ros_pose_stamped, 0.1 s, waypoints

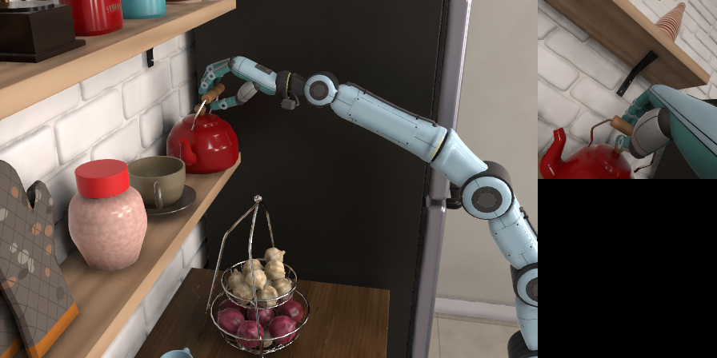R 1067 -23 566, 83 -1 -55, 55 0 83, 23, tips 18 35 148, 25 76 149, 5 76 149, -15 76 145, -33 79 130. Camera 639 1252 932, 20 -89 -40, -98 -22 -1
pose: {position: {x: 1.0670, y: -0.0233, z: 0.5662}, orientation: {x: 0.626, y: 0.621, z: 0.332, w: 0.336}}
gripper: {position: 0.0230}
thumb: {thumb_x: 0.0184, thumb_y: 0.0351, thumb_z: 0.1479}
index: {index_x: 0.0248, index_y: 0.0758, index_z: 0.1493}
middle: {middle_x: 0.0050, middle_y: 0.0760, middle_z: 0.1493}
ring: {ring_x: -0.0147, ring_y: 0.0765, ring_z: 0.1448}
little: {little_x: -0.0329, little_y: 0.0786, little_z: 0.1300}

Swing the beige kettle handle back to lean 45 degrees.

pose: {position: {x: 1.0492, y: -0.0234, z: 0.5535}, orientation: {x: 0.622, y: 0.616, z: 0.341, w: 0.342}}
gripper: {position: 0.0227}
thumb: {thumb_x: 0.0183, thumb_y: 0.0353, thumb_z: 0.1479}
index: {index_x: 0.0248, index_y: 0.0748, index_z: 0.1492}
middle: {middle_x: 0.0049, middle_y: 0.0762, middle_z: 0.1492}
ring: {ring_x: -0.0148, ring_y: 0.0770, ring_z: 0.1447}
little: {little_x: -0.0327, little_y: 0.0801, little_z: 0.1299}
